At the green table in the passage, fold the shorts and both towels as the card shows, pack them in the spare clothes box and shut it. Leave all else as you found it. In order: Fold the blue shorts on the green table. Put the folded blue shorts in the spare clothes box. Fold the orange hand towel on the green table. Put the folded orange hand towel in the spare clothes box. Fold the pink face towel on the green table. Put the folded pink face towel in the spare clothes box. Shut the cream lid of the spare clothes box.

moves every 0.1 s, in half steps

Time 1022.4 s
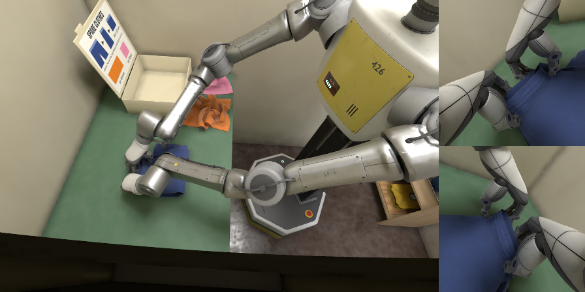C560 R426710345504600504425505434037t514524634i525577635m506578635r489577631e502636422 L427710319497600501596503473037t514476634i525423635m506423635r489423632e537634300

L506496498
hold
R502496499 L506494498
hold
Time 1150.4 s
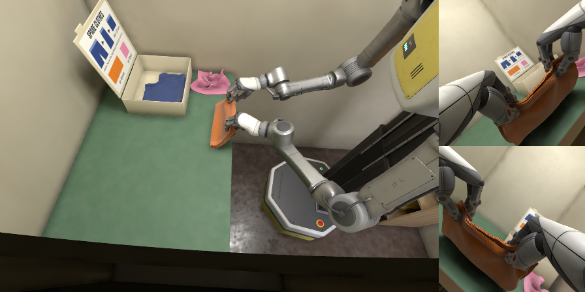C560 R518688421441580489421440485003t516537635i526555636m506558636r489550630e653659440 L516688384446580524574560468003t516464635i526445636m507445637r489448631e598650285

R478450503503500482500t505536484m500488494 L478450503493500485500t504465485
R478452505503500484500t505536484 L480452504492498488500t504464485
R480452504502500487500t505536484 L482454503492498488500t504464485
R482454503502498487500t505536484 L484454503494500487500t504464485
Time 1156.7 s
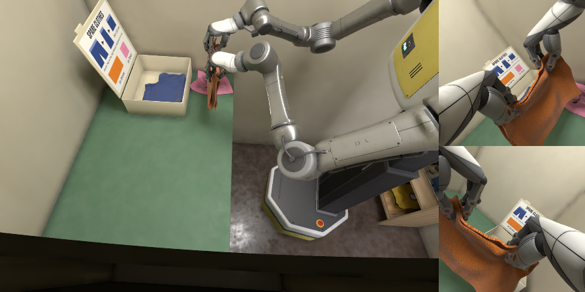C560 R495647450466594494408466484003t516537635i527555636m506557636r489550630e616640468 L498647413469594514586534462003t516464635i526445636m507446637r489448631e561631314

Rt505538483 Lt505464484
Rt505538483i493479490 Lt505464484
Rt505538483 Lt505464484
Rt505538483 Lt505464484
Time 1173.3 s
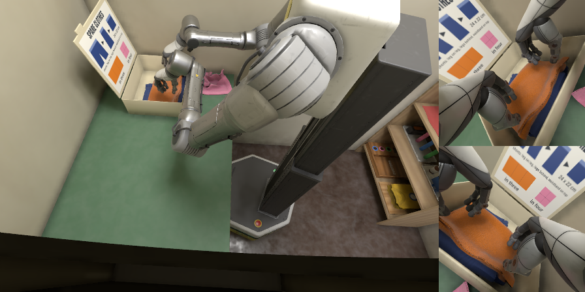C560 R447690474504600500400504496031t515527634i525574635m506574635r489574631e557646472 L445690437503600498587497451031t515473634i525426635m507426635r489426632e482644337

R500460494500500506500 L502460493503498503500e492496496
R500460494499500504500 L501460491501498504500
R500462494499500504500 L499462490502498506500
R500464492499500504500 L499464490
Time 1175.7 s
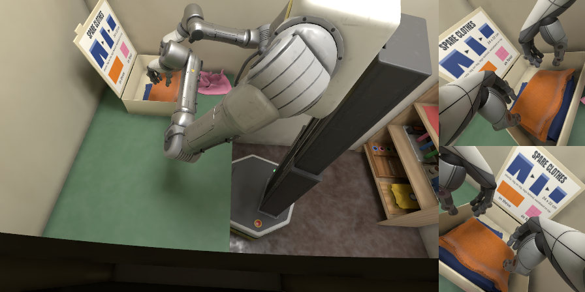C560 R448675468496600500400496499031t515527634i525574635m506574635r489574631e560646472 L441675432497600502583504444031t515473634i525426635m507426635r489426632e476641331

R512494477500506500500 L481496491502520499500e469482476
R512494477500506500500 L481494491500520500500
R513494475500506500500 L479494492501520502500
R514496477500506500500 L477494493503520501500
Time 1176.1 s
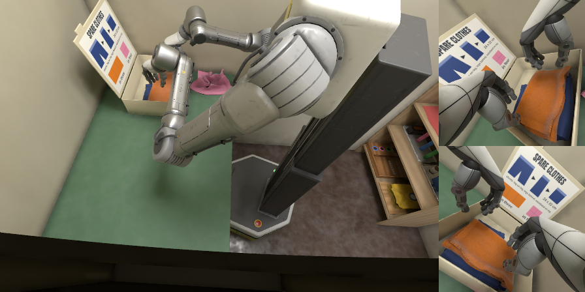C560 R450674463496600500400496503031t515527634i525574635m506574635r489574631e562649468 L436674431497600502573504432031t515473634i525426635m507426635r489426632e470638326

R514496477501504502500 L478496490502522499500
R513496475501504502500 L478496490500522500500
R513496475500506500500 L479494492500520500500
R512496477500506500500 L479494492502520499500
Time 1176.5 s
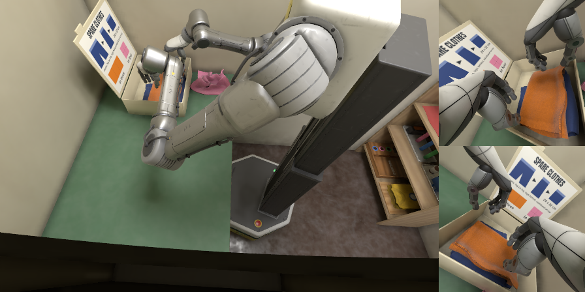C560 R453673459495600500400495507031t515527634i525574635m506574635r489574631e564651464 L431674430497600503561504421031t515473634i525426635m507426635r489426632e465633321

R512496479500504500500 L479494492502520499500
R512496479500504500500 L481494493500518500500
R511496480500504500500 L483496493501516502500
R511496482500504500500 L486496494501516502500
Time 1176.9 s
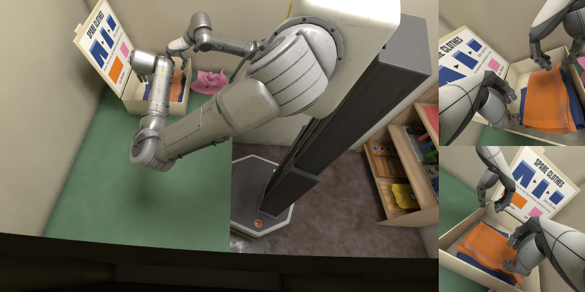C560 R455673454495600500401495511031t515527634i525574635m506574635r489574631e565652460 L426673428497600504550505413031t515473634i525426635m507426635r489426632e460628318

R510496484500504500500 L487496493500514500500
L492496496502508499500
R503498495
L502498499500500500500
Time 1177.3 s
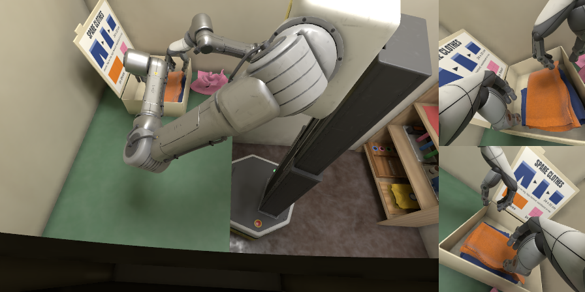C560 R456673452495600500401495512031t515527634i525574635m506574635r489574631e566653458 L424673428498600505544505410031t515473634i525426635m507426635r489426632e457626317

R502498499
hold
hold
R503498501
hold
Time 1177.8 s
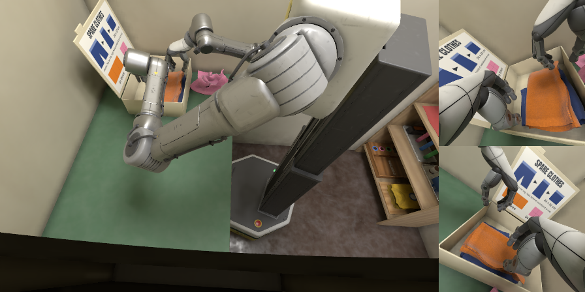C560 R456673452495600500401495512031t515527634i525574635m506574635r489574631e566653458 L424673428498600505544505410031t515473634i525426635m507426635r489426632e457626317

hold
hold
B497499498
B487495493
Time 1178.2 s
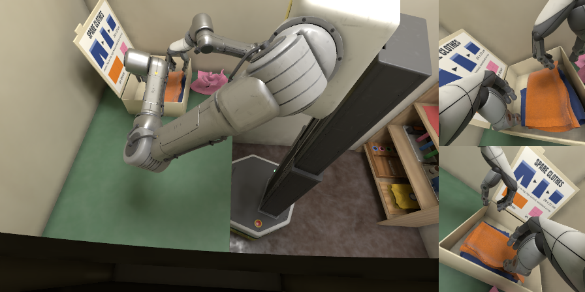C560 R457673453495600500401495513031t515527634i525574635m506574635r489574631e567653458 L425673428498600505543505410031t515473634i525426635m507426635r489426632e458626317

B474491485
B461487478
B452483472
B446481469
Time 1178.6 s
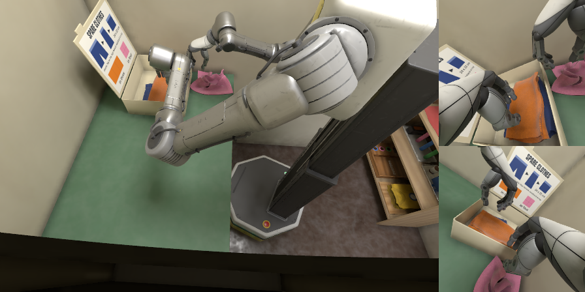C560 R479672458495600501402495519030t515527634i525574635m506574635r489574631e589653457 L445672435498600505538505408031t515473634i525426635m507426635r489426632e471626323

B443481467
B445481468
L495502497 B451483471
B461486477
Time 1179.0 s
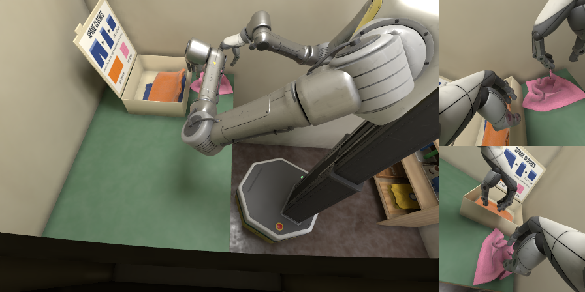C560 R517672465495600501404495529030t515527634i525574635m506574635r489574631e622653453 L481672446498600505528505404031t515473634i525426635m507426635r489426632e493626331

B472490483
B486495491
hold
hold
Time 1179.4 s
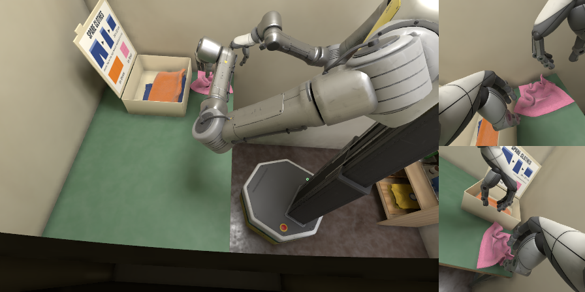C560 R524673466495600501405495531030t515527634i525574635m506574635r489574631e633653451 L488673448498600505526505404031t515473634i525426635m507426635r489426632e500626333

hold
hold
hold
hold
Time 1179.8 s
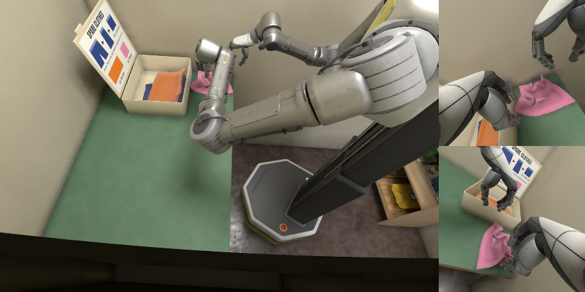C560 R524673466495600501405495531030t515527634i525574635m506574635r489574631e633653451 L488673448499600505526505404031t515473634i525426635m507426635r489426632e499626333

hold
hold
hold
R501500497t500499500i500501500m500501500r500501500 Lt500501500i500498500m500499500r500498500
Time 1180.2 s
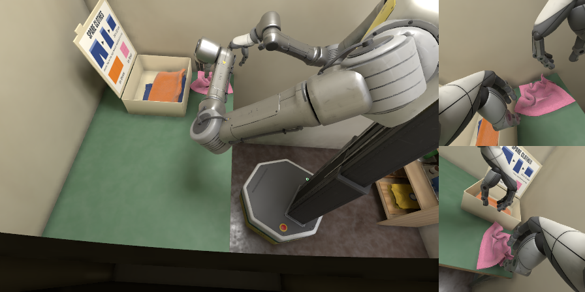C560 R524673466495600501405495531031t515527634i525574635m506574635r489574631e633653451 L488673448499600505526505404031t515473634i525426635m507426635r489426632e500626333

R501508496500504500500t500498500i500502500m500502500r500502500 L504500499500502500500
R498518494499508498500 L503502501500504500500i500499500
R494526495499508498500 L501504504500506500500m500499500
R492528494499508498500 L500506506498506501500
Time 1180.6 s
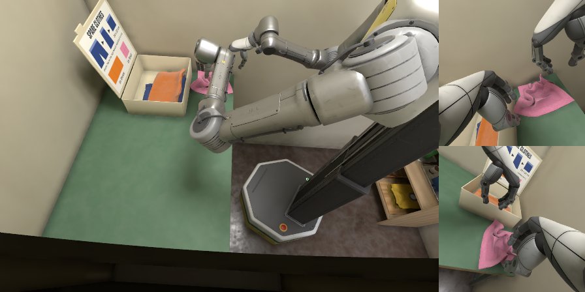C560 R523677465496600501407496536034t514525634i525576635m506576635r489576631e632654448 L488674449499600505523505403033t515474634i525425635m507425635r489424632e499625333

R492530494499510498500 L502508506498506501500
R494530495499512498500 L502506506500506500500
R496532493499512498500 L502506506500506500500
R496534493499512498500e494500495 L502506506498508501500
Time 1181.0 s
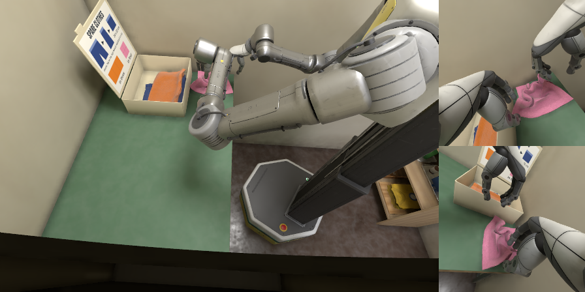C560 R522684465498600500410498543034t514525634i525576635m506576635r489576631e630655443 L488676450499600504519504402033t515474634i525425635m507424635r489424632e499624335

R494536494500512500500e495496510 L502508506498508501500
R494536495501512497500e492498502 L502508508499508498500
R494538495499512498500e488502489 L502508508499506498500
R494536495499512498500e489500497 L502506508498506501500
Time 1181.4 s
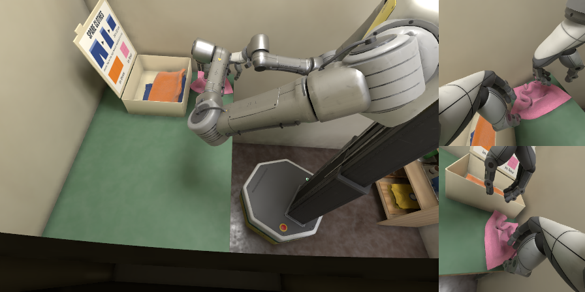C560 R520692464500600500414500551034t514525634i525576635m506576635r489576631e629655443 L488678452500600503513503401033t515474634i525425635m507424635r489424632e498623338

R496536495500508500500e493496513 L502506508498508501500
R497536497501506502500e497498509 L502506508500508500500
R497536497 L502508508500508500500
R497536497501502502500 L502508506498508501500
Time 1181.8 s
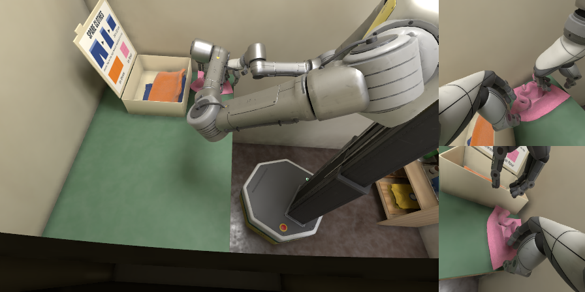C560 R519702463500600500417499555034t514525634i525576635m506576635r489576631e628655444 L488680454500600502506502400033t515474634i525425635m507424635r489424632e497621340

R498534494501502502500 L501506504498506501500
R499532496503502501500e495498506 L501506504500506500500
R499530498503502501500e496492522 L502506506500506500500
R502528499e495494516 L502506506498506501500
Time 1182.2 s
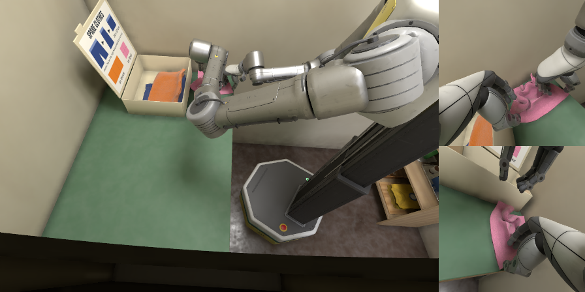C560 R518709462499600502418498557034t514525634i525576635m506576635r489576631e628655444 L488682455500600501502501400033t515474634i525425635m507424635r489424632e497620343

R502526499e495498504 L502506506497506499500
R502524499 L503504503
R501518497 L503500501500502500500
R503512497
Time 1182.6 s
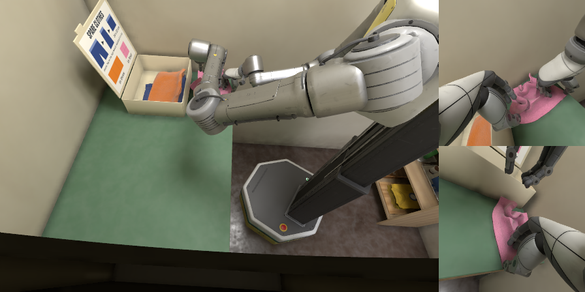C560 R518714463499600501418498557034t514525634i525576635m506576635r489576631e628655444 L488683456500600500499500400033t515474634i525425635m507424635r489424632e497619345

R501506497
R501508497
hold
hold
Ri501500500
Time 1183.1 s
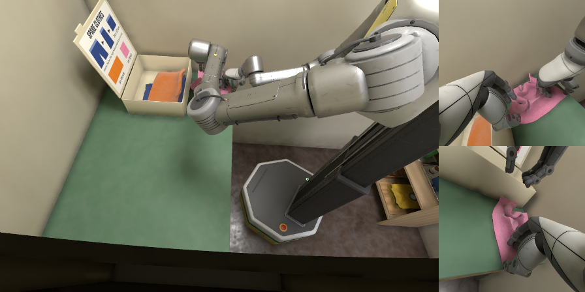C560 R518714463498600502418498557034t514525634i524576635m506576635r489576631e628655444 L488683456500600500499500400033t515474634i525425635m507424635r489424632e497619345

Rm500501501
Rt500502500i501499500m500500501r500498500
R503506497t501505500i500496500m500496500r500495500
Rr500495500
Ri500495500m500495500r500495500
Rt501506500i500495500m500496500r500495500
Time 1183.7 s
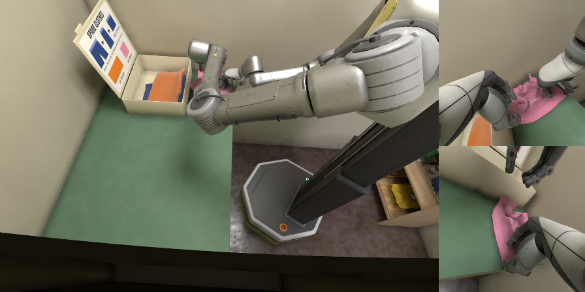C560 R518714463498600502418498557031t515526634i525573636m506572635r489571631e628655444 L488683456500600500499500400033t515474634i525425635m507424635r489424632e497619345

Ri500495500m500496500r500495500
R504506499t501506500i500494500m500495500r500495500
Rt500502499i500494499m500495500r500495500
Ri500493499m500495500r500495500
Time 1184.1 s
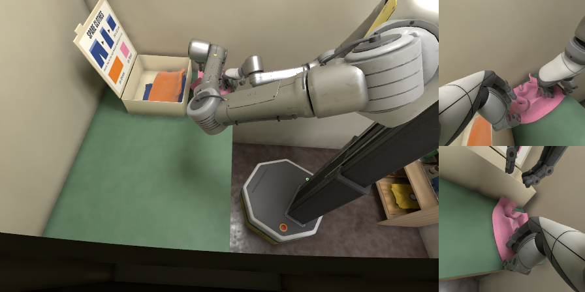C560 R518714463498600501417498556025t515528635i525569636m506569635r489566632e628655444 L488683456500600500499500400033t515474634i525425635m507424635r489424632e497619345

Ri499493499m500495500r500494500
Rt500501500m500495500r500494500
Ri500495500m500495500r500494500
Ri500495500m500495500r500494500
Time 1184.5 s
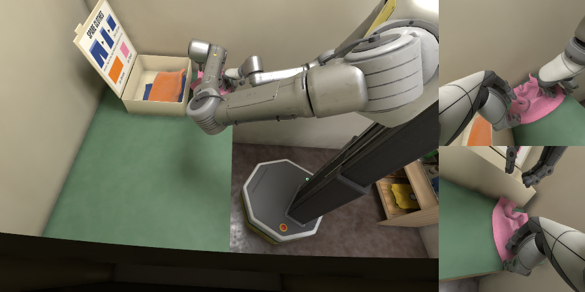C560 R518714463498600502418498556020t515527634i525563635m506563635r489558632e628655444 L488683456500600500499500400033t515474634i525425635m507424635r489424632e497619345

Ri500495500m500495500r500494500
Ri500494500m500495500
Ri500494500m500495500
Ri500493499m500494500
